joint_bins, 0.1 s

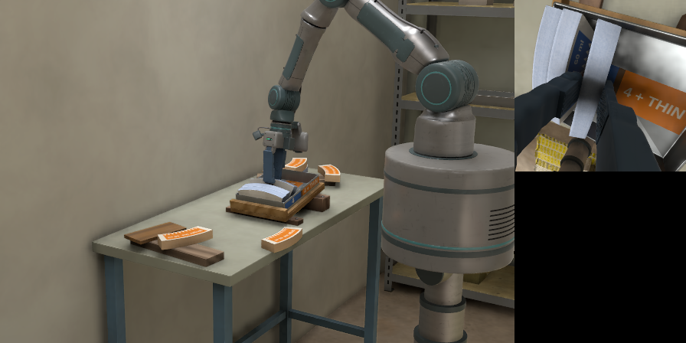R joints -11 49 106 25 28 150, 532 146 97, -7 19 -98, 31 -93 -20, 23. Torso joints 304. Camera -1168 1606 704, 75 -61 -25, -63 -77 1

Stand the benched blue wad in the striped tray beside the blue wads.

128 128 128 128 128 128 108 128
